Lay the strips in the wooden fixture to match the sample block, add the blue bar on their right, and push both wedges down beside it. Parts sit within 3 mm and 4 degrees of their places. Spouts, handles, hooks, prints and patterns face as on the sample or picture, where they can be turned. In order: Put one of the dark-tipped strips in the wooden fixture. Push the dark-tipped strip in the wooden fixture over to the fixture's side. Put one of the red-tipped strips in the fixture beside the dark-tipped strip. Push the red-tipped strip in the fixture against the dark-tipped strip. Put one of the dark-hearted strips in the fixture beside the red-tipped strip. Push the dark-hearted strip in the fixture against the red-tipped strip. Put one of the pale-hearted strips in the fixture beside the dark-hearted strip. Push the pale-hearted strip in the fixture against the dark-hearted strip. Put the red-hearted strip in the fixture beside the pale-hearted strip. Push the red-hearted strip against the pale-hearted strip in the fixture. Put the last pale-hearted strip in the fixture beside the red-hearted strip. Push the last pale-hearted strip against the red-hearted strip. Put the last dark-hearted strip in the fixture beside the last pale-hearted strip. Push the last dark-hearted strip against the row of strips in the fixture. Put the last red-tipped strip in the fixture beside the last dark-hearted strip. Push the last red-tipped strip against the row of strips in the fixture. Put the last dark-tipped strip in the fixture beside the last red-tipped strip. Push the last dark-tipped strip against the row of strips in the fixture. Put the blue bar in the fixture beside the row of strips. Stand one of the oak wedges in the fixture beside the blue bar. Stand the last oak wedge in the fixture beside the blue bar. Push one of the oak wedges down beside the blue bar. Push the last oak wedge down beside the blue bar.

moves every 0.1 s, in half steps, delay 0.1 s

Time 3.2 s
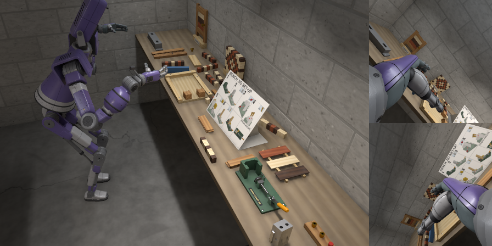C536 R458699663509493599599512492096t515488623i521606624m504606625r487607622e376746590 L383698809582505442442499418096t515512623i521394624m504394625r487393622e323763782

hold
R500492500e498488493 L500494500e482492498
R498476499e496464486 L498478499e455472496
R498456499501500498500e493442483 L498460499501500498500e441452495
R498448499e493432483 L498450499e442440498
R500448500e494430485 L499448502e448438499
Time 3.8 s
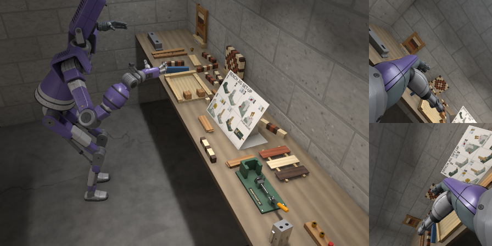C536 R458692663509492599599511492096t515488623i521606624m504606625r487607622e375739588 L383692808582505443442500418096t515512623i521394624m504394625r487393622e316757782

R500458500e491438491 L500458500e455442496
R502476501e489450494 L502474501e461452491
R502496501499500502500e491472495 L502492501499500502500e467470491
R502508501e497490497 Le480488497
hold
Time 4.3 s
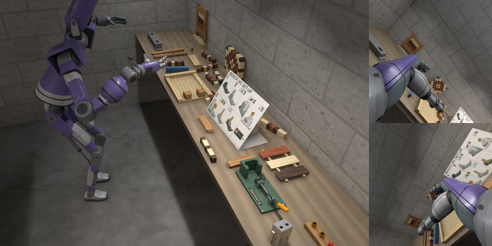C536 R458685663509492599599512492096t515488623i521606624m504606625r487607622e373725585 L383685809581505442442499418096t515512623i521394624m504394625r487393622e304744780

hold
hold
R497488495506500500500 L513494494505502497500
R497478491515500501500 L527490488511504497500
R495468484525498502500 L547498478521506494500
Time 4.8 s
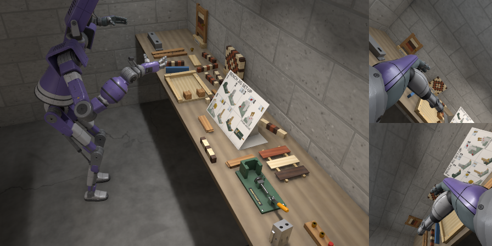C536 R458684662509489599599512492096t515488623i521606624m504606625r487607622e373725585 L385684808581506442442501419096t515512623i521394624m504394625r487393622e304744781

R492458479531496502500 L565510469528510492500
R492452474537496502500 L576518462532512492500
R490450472539498502500 L580520461535512490500
R490450472539498502500 L580520461535512490500
R491452470539498502500 L580518461535512490500
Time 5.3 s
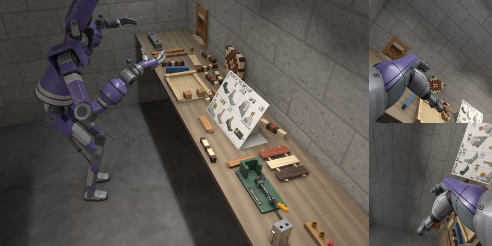C536 R456671656508461592599516499096t515488623i521606624m504606625r487607622e372730588 L403688799576517437435526429096t515512623i521394624m504394625r487393622e312745783

R492454468539498502500 L580518461535512490500
R494456466539498504500 L578520463535512490500
R494458462539498504500 L573520465535512490500
R496460456540498505500 L568522466535512490500
R497466453539498504500 L554522471535512490500
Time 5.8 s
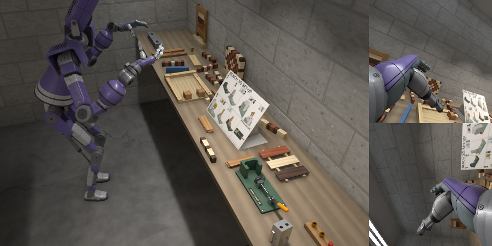C536 R454658645508431572598519507096t515488623i521606624m504606625r487607622e371734592 L423693789570531436431552450096t515512623i521394624m504394625r487393622e323745787

R497470451539498504500 L542522476535512490500
R498472449540498507500 L534524482535512490500
R499476447540500507500 L526524485535512490500
R499480447538500506500 L517524487535512490500
R500484443540500507500 L513526487537514491500
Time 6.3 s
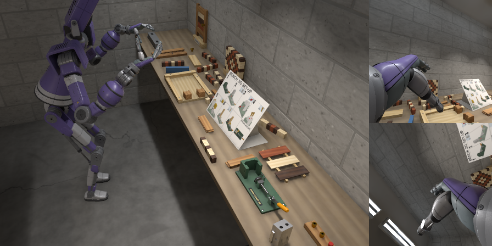C536 R454650631512411544597520515096t515488623i521606624m504606625r487607622e369736593 L433700784567545441432570477096t515512623i521394624m504394625r487393622e331744790

R501488441539498509500 L508528490537514491500
R501494441537498508500 L502526494535512490500
R502498442539500509500 L497528495535512490500
R504502442539500511500 L495528496535514490500
R504506442538500513500 L492530497537514491500
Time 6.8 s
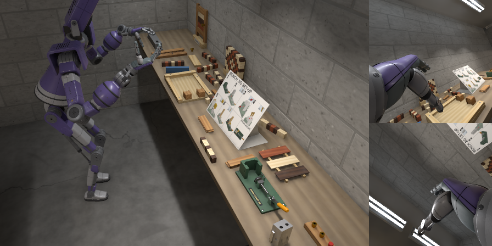C536 R455648614519402511595521523096t515488623i521606624m504606625r487607622e363729584 L434708782564558450437578509096t515512623i521394624m504394625r487393622e333743790

R502510442537500510500 L487530500535512490500
R503514446537500510500 L483528501535512490500
R503518446538498513500 L482530503535514490500
R505522447538498513500 L480530502537514491500
R504524449536498512500 L478530503535512490500
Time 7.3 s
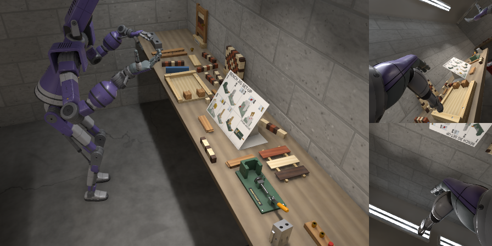C536 R456652598530407479592523532096t515488623i521606624m504606625r487607622e358724579 L430716783565566462447575541096t515512623i521394624m504394625r487393622e332743791

R504528451535498514500 L475530504535512490500
R502530456534498513500 L475528504532512492500
R501520473522500509500 L484518503520508496500
hold
L500500500
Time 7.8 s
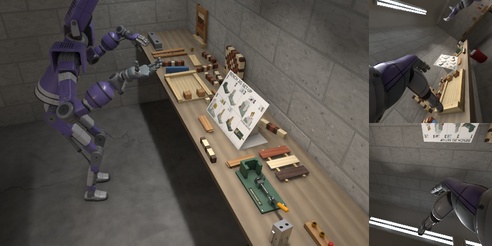C536 R457658587539419456589523538096t515488623i521606624m504606625r487607622e354722577 L425723784566570474457564563096t515512623i521394624m504394625r487393622e328742791

hold
hold
L500500500
R501508492508500503500 L493508502507502498500
R502524475522498509500 L482520504521508494500
R501538465534498513500 L471530505532512492500
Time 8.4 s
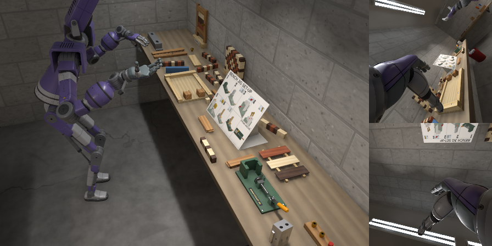C536 R458660586541422453589523539096t515488623i521606624m504606625r487607622e354721577 L424724784566571476458562566096t515512623i521394624m504394625r487393622e327742791

R501544465535496516500 L466532506535514490500
R501546466535496516500 L463534509535514490500
R499546472535496516500 L463534509535512490500
R499548477535496516500 L463534511537512491500
R498550480532496517500 L461534510535512490500
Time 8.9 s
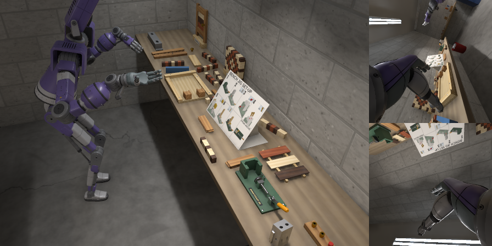C536 R458673577552446434584521549096t515488623i521606624m504606625r487607622e349720575 L415732787571570491471541587096t515512623i521394624m504394625r487393622e320743789

R496552482534496520500 L459534510535514490500
R494552487534494520500 L458534511534514492500
R492552491532494517500 L458534511534512492500
R491552495532494519500 L458534511532512492500
R490550499530494518500 L465526510527510494500
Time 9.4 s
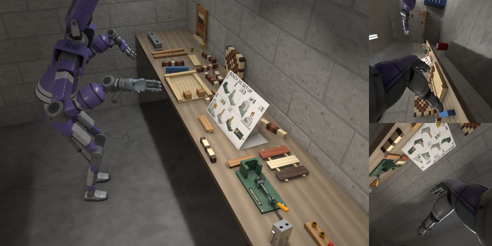C536 R457688573562477425578519559096t515488623i521606624m504606625r487607622e344718574 L404741790576565504484513598096t515512623i521394624m504394625r487393622e310744785

R489550503530492518500 L474520508520508496500
R485550506530492518500 L485512506511504497500
R484550510529492520500
R483548513527490520500 L500502500502500501500
R480546516527490520500
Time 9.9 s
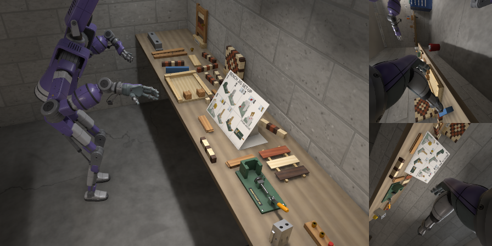C536 R454702574569509428571515569096t515488623i521606624m504606625r487607622e338716573 L399745792578562508489500599096t515512623i521394624m504394625r487393622e305744781

R477542518525490519500
R477540520525488519500
R476536522523488518500
R473534523522488518500
R473534525522488518500
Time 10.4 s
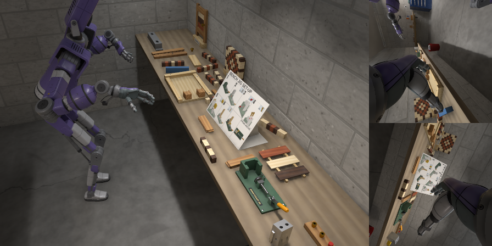C536 R448714580572536440561509579096t515488623i521606624m504606625r487607622e332714573 L399745792578562508489500599096t515512623i521394624m504394625r487393622e305744781

R472534527523488518500
R472532527523490518500
R473528525520490517500
R477524520516492514500
R482518515513494511500
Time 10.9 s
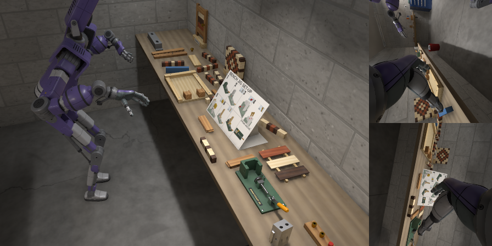C536 R440723587570556456552503586096t515488623i521606624m504606625r487607622e327713573 L399745792578562508489500599096t515512623i521394624m504394625r487393622e305744781

R491510509508496507500
R496504505
hold
hold
hold
B503498502
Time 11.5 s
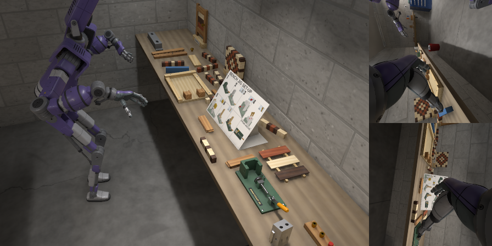C536 R438725589568561461550500587096t515488623i521606624m504606625r487607622e325713574 L399745792578562508489500599096t515512623i521394624m504394625r487393622e305744781

B512494509
B525487519
B539480529
B548475535
L505500497 B554473539
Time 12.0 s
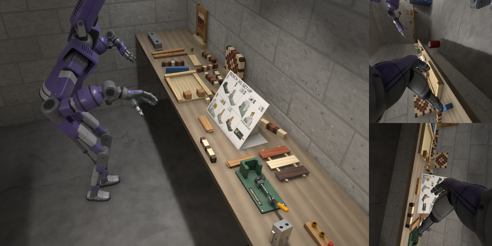C536 R456724592571561465544500590096t515488623i521606624m504606625r487607622e341713570 L405745792578562513483500599096t515512623i521394624m504394625r487393622e310744777

B555473540
B552475538
B546477535
B536482527
B524487519
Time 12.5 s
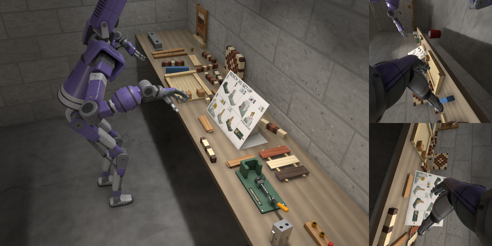C536 R498725602575562475531501595096t515488623i521606624m504606625r487607622e387713564 L420745793575562524470500595096t515512623i521394624m504394625r487393622e327744765

B511494508
hold
hold
hold
hold
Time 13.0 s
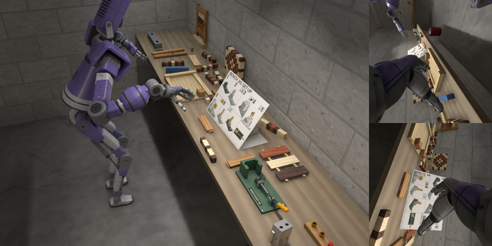C536 R503725604575561477529500596096t515488623i521606624m504606625r487607622e397713564 L421745793574562525468500595096t515512623i521394624m504394625r487393622e332744762

hold
hold
hold
R500506500e501510503 L500506500
R500522500499500502500e504534508 L500522500499500502500e488506504
R500540500e504558512 L498538499e481516506
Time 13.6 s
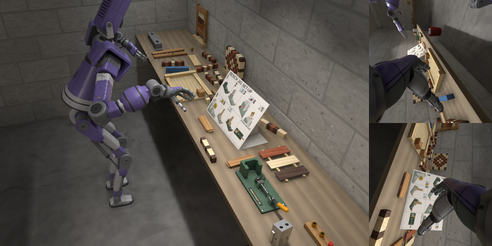C536 R504726604575562477529500596096t515488623i521606624m504606625r487607622e397713564 L422746793574562525468500595096t515512623i521394624m504394625r487393622e332744762

R500548500e504568514 L498548499e483526507
R500544500e503566511 L500542500e490534505
R500534500e505562510 L502534501e494534506
R500518500501500498500e506544508 L502520501501500498500e497522503
R500502500e503522505 L502504501
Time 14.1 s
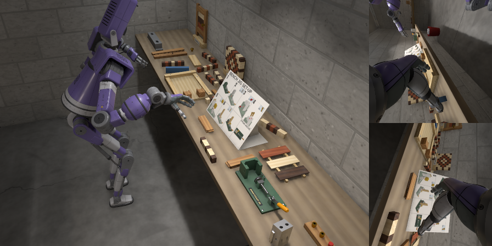C536 R504737604575562477529501596096t515488623i521606624m504606625r487607622e398729567 L421757793574563525468500595096t515512623i521394624m504394625r487393622e328751763

hold
hold
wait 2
Ri501500500r500492501
Ri502500500m501500500r500462496
Rm502500500r502437471
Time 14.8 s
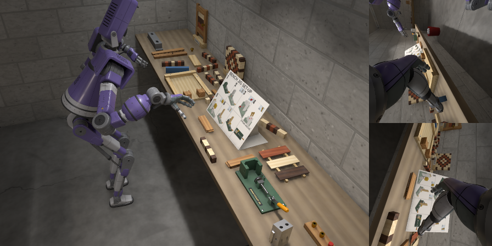C536 R504737604575561477529500596096t515488623i522606624m504606625r487602622e399732568 L422756793574562525468500595096t515512623i521394624m504394625r487393622e328752764

Ri502500500m502500500r502446450
Rr503471453
Rr501495472
hold
Rr500501495
